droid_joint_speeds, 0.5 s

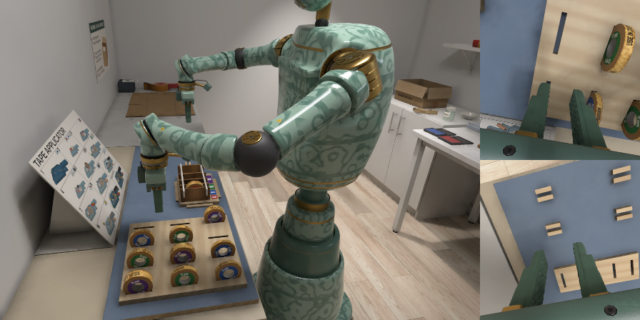R joints 65 66 -67 106 113 -109 71, 430 -364 176, -1 -1 -100, -4 100 -1, 30. L joints 68 30 -73 80 101 -108 84, 524 181 110, 0 0 -100, -5 100 0, 23. Torso joints 381. Base. Camera 448 948 602, -16 -89 -43, -99 17 4

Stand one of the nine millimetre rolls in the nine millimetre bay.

[0.00, 0.00, 0.00, 0.00, 0.00, 0.00, 0.00, 0.73, 0.01, -0.01, 0.12, -0.47, -0.07, 0.12, -0.55, 0.79, 0.000, 0.000, 0.000, 0.000]
